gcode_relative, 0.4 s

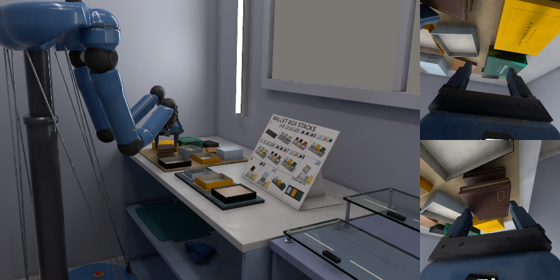R 443 151 82, 8 43 -90, -98 17 0, 84. L 546 258 129, 48 3 -88, -5 100 0, 78. Base. Camera -191 -1632 513, 43 88 -21, 90 -44 1

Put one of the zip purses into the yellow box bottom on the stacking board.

T1 G91 G1 X1.5 Y-27.7 Z10.8 A0.0 B0.0 C-2.8 S75.5
